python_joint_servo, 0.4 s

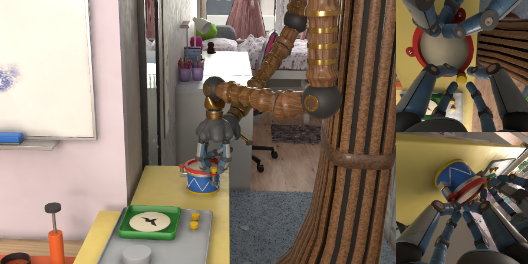R joints -84 -46 24 94 5 5 16, 397 -93 120, 48 68 -55, 32 45 83, 11, tips 0 -15 179, 16 0 179, 0 16 179, -15 0 179. L joints -34 -12 -5 101 -2 -90 86, 358 25 114, 0 0 -100, -68 -73 0, 39, tips 0 30 178, 29 0 179, 0 -29 178, -29 0 178. Torso joints 671. Camera 209 1738 829, 11 -94 -32, -99 -12 0
right.servo_j([-1.474, -0.806, 0.419, 1.642, 0.094, 0.085, 0.279])
right.gripper.move(0.011)
right.move_thumb(0.000, -0.015, 0.179)
right.move_index(0.016, 0.000, 0.179)
right.move_middle(0.000, 0.016, 0.179)
right.move_ring(-0.015, 0.000, 0.179)
left.servo_j([-0.592, -0.203, -0.087, 1.760, -0.030, -1.570, 1.501])
left.gripper.move(0.039)
left.move_thumb(0.000, 0.030, 0.178)
left.move_index(0.029, 0.000, 0.179)
left.move_middle(0.000, -0.029, 0.178)
left.move_ring(-0.029, 0.000, 0.178)
torso.move(0.671)

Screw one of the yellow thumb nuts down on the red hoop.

right.servo_j([-1.474, -0.805, 0.419, 1.639, 0.095, 0.085, 0.279])
right.gripper.move(0.020)
right.move_thumb(0.000, -0.023, 0.182)
left.servo_j([-0.498, -0.208, -0.163, 1.762, -0.050, -1.567, 2.291])
left.gripper.move(0.027)
left.move_thumb(0.000, 0.021, 0.178)
left.move_index(0.020, 0.000, 0.179)
left.move_middle(0.000, -0.021, 0.178)
left.move_ring(-0.020, 0.000, 0.178)
